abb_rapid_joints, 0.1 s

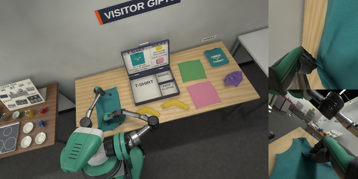R joints 76 67 -81 126 131 -33 -68, 382 -30 836, 1 50 -87, 0 87 50, 0, tips 13 37 125, 22 49 125, 4 51 126, -12 48 122, -28 49 109. L joints 98 -23 -104 11 55 -69 19, 724 21 830, 1 64 -77, -98 17 13, 0, tips 14 -40 124, 21 -52 126, 4 -43 124, -13 -47 121, -27 -49 109. Torso joints 160. Base. Camera -146 -447 2270, 48 4 -87, -21 -97 -16
T_ROB_R: MoveAbsJ [75.8,67.4,-81.3,125.5,130.7,-33.4,-68.1], vmax, fine, tool0;
T_ROB_R: g_MoveTo 0.0;
T_ROB_R: Set_thumb [13.2,37.4,125.3];
T_ROB_R: Set_index [21.7,48.9,125.2];
T_ROB_R: Set_middle [3.6,50.6,125.6];
T_ROB_R: Set_ring [-12.3,48.0,122.0];
T_ROB_R: Set_little [-28.0,48.9,108.7];
T_ROB_L: MoveAbsJ [98.5,-22.6,-103.9,11.0,55.3,-69.1,19.3], vmax, fine, tool0;
T_ROB_L: g_MoveTo 0.0;
T_ROB_L: Set_thumb [13.9,-40.4,123.8];
T_ROB_L: Set_index [21.0,-52.1,126.2];
T_ROB_L: Set_middle [4.2,-43.3,123.6];
T_ROB_L: Set_ring [-12.5,-47.0,121.2];
T_ROB_L: Set_little [-27.2,-49.0,109.3];
Set_torso [159.6];
Set_base [0.0,0.0,0.0];

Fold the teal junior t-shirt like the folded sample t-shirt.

T_ROB_R: MoveAbsJ [75.6,67.1,-80.8,124.9,131.3,-35.0,-69.7], vmax, fine, tool0;
T_ROB_R: Set_thumb [19.5,73.2,108.0];
T_ROB_R: Set_index [18.7,29.9,116.5];
T_ROB_R: Set_middle [4.7,40.8,120.4];
T_ROB_R: Set_ring [-12.1,47.0,121.5];
T_ROB_R: Set_little [-27.9,49.4,109.2];
T_ROB_L: Set_thumb [18.7,-69.5,109.5];
T_ROB_L: Set_index [18.6,-32.1,116.8];
T_ROB_L: Set_middle [4.9,-38.2,120.8];
T_ROB_L: Set_ring [-12.5,-47.4,121.2];
T_ROB_L: Set_little [-27.1,-49.7,109.3];
Set_base [0.1,0.0,0.0];
